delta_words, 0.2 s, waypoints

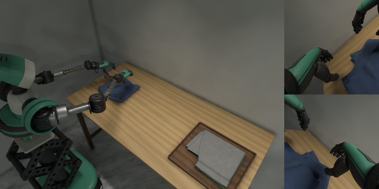R -181 1023 1340, 19 89 41, 36 -45 81, 55, tips 15 12 124, 21 82 126, 4 82 126, -13 82 122, -27 84 109. L -328 1030 1464, 37 90 24, -75 44 -49, 56, tips 15 -11 124, 21 -82 125, 4 -82 125, -13 -83 122, -28 -84 109. Base. Camera 1930, -3 67 74, 100 5 0

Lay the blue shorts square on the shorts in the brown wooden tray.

R left 17 up 15 near 29 ccw 1 open 1t500499500i500500500m500500500r500500500l500499500 L left 18 up 15 near 29 cw 1 close 1t500500500i500500500m500500500r500500500l499500501 B500500500
